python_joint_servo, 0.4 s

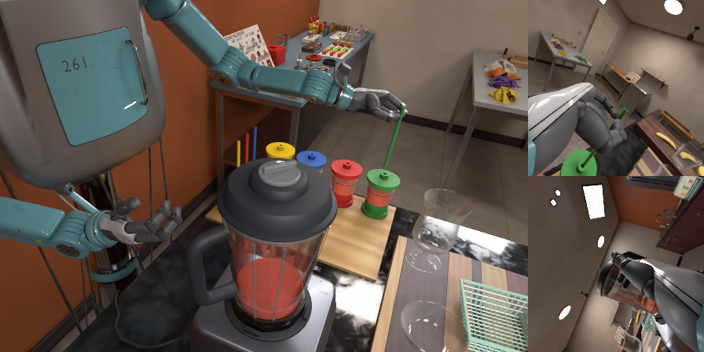R joints -15 13 -24 99 19 39 90, 382 -105 298, 46 73 51, 82 -57 8, 0, tips 65 95 80, 23 80 105, 5 84 111. L joints 21 35 -15 84 -15 -36 135, 631 423 295, 91 -30 -29, -31 -95 1, 0, tips 18 -36 106, 19 -55 107, 7 -44 68. Torso joints 568. Base. Camera 731 -441 651, -39 73 -56, 86 51 5
right.servo_j([-0.261, 0.220, -0.417, 1.724, 0.336, 0.679, 1.567])
right.gripper.move(0.000)
right.move_thumb(0.065, 0.095, 0.080)
right.move_index(0.023, 0.080, 0.105)
right.move_middle(0.005, 0.084, 0.111)
left.servo_j([0.374, 0.609, -0.254, 1.471, -0.269, -0.621, 2.353])
left.gripper.move(0.000)
left.move_thumb(0.018, -0.036, 0.106)
left.move_index(0.019, -0.055, 0.107)
left.move_middle(0.007, -0.044, 0.068)
torso.move(0.568)
base.move(0.000, 0.000, 0.000)

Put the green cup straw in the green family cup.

right.move_thumb(0.064, 0.096, 0.080)
right.move_middle(0.005, 0.085, 0.111)
left.servo_j([0.482, 0.624, -0.354, 1.418, -0.166, -0.731, 2.225])
left.move_thumb(0.018, -0.038, 0.105)
left.move_index(0.020, -0.053, 0.106)
left.move_middle(0.007, -0.044, 0.067)
